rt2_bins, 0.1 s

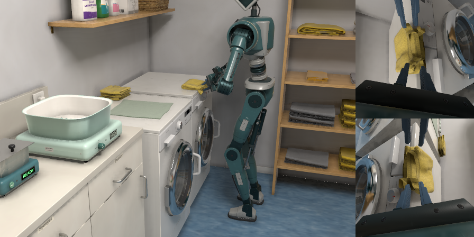R 348 -125 34, 68 55 -49, 41 27 87, 22. L 335 6 29, 76 -44 -48, -42 23 -88, 28. Base. Camera -423 2534 703, 33 -89 -32, -94 -35 0

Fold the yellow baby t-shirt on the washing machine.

0 125 125 130 128 128 128 204 124 130 128 128 128 128 174 128 128 128
